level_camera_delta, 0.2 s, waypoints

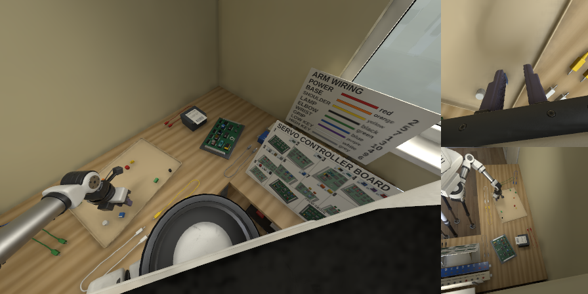R -386 616 155, 0 100 1, 100 0 4, 27. Base. Head -15 55. Camera 688, 0 82 58, 100 0 0

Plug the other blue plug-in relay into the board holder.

R476504473499497500500
